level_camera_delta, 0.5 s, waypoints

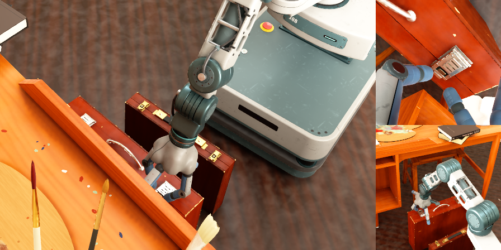R 47 1089 644, -21 95 -24, 75 0 -67, 29, tips 0 -24 157, 125 0 138, 0 24 158, -124 0 138. Camera 1459, 8 79 61, 99 -10 0

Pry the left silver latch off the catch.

R497520502500500500485t500508500i500500500m500492500r500500500
